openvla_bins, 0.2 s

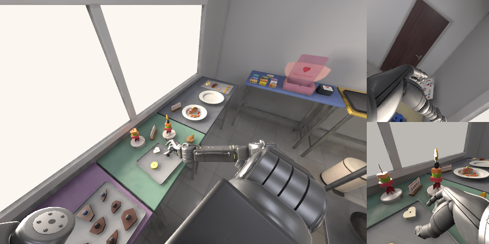R -99 158 733, -71 49 52, 6 -68 73, 33, tips 13 8 104, 13 70 105, 5 36 62, -8 33 55, -18 33 50. L -581 247 -41, -98 14 17, 2 -72 69, 81, tips 13 10 103, 18 -89 104, 3 -90 105, -11 -90 102, -24 -88 86. Base. Head -42 43. Camera 691, 0 -73 -68

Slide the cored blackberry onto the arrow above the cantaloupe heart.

139 135 126 128 131 132 103 128 128 128 128 128 128 128 128 128 128 128 128 128 128 128 128 128 128 128 128 128 255 128 128 128 128 128 128 128 128 128 128 128 128 128 128 128 128 128 128 128 128
